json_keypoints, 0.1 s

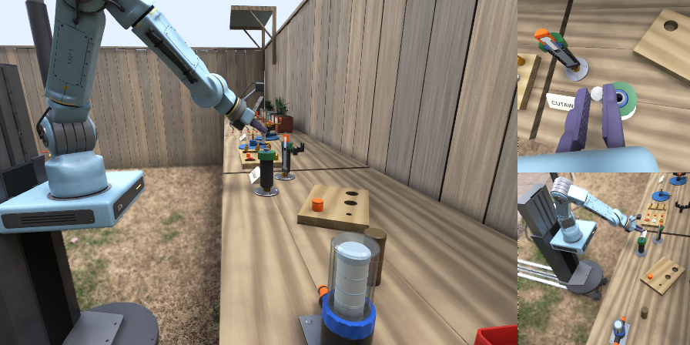R 617 -19 201, 78 23 -58, 29 -96 0, 16. Camera 508 -841 304, 11 95 -28, 99 -12 -1
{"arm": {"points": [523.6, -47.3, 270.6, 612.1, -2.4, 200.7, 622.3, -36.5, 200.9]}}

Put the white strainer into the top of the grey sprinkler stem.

{"arm": {"points": [529.3, -64.8, 265.0, 618.4, -22.2, 195.3, 627.2, -51.2, 195.4]}}
